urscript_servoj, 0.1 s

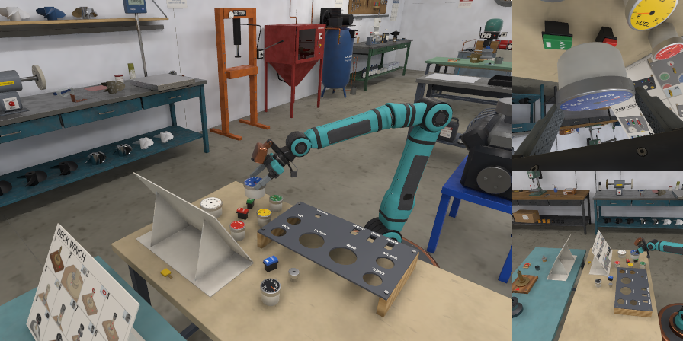R joints 39 -15 119 1 26 -1, 528 -381 992, 59 -48 -65, 62 78 0, 90. Base. Camera 1383 393 1603, -67 -60 -44, -66 75 -1
servoj([0.6871, -0.2648, 2.0788, 0.0157, 0.4573, -0.0248])
rq_move(46)
set_base([0.000, 0.000, 0.0000])

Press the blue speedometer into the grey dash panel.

servoj([0.6095, -0.3091, 2.1097, 0.1979, 0.4835, -0.2587])
rq_move(69)
set_base([0.000, 0.000, -0.0001])
